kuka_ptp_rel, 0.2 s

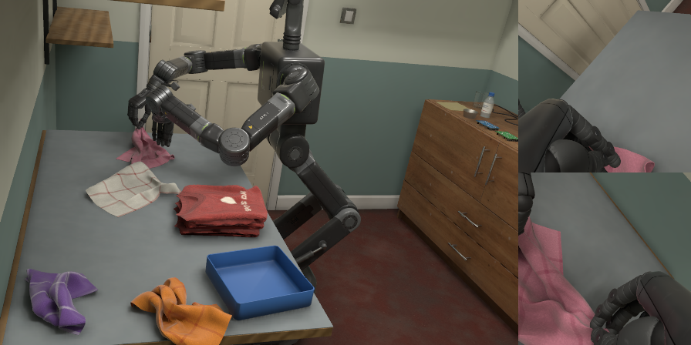R joints 75 34 -78 100 52 -64 41, 533 -67 66, 0 0 -100, 89 46 0, 0, tips 19 48 121, 24 58 125, 6 51 125, -13 50 122, -27 53 109. L joints 56 30 -49 91 89 -88 -56, 448 87 56, 0 -1 -100, 25 97 -1, 0, tips 13 -57 121, 22 -49 125, 4 -41 121, -12 -47 122, -28 -49 110. Torso joints 274. Base. Camera 636 1921 784, -26 -88 -40, -96 23 13

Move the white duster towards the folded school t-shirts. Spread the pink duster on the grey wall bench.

R: PTP_REL {A1 1.42, A2 -1.21, A3 0.58, A4 -2.16, A5 3.11, A6 0.37, A7 -4.16}
L: PTP_REL {A1 0.40, A2 0.52, A3 0.59, A4 2.85, A5 -0.43, A6 0.24, A7 4.67}
L: SET_thumb({thumb_x -5.9, thumb_y 44.4, thumb_z 23.3})
L: SET_index({index_x 2.0, index_y -22.3, index_z 11.3})
L: SET_middle({middle_x -1.8, middle_y -14.5, middle_z 6.6})
L: SET_ring({ring_x 0.0, ring_y -3.3, ring_z 0.0})
L: SET_little({little_x -0.1, little_y -3.0, little_z 0.0})
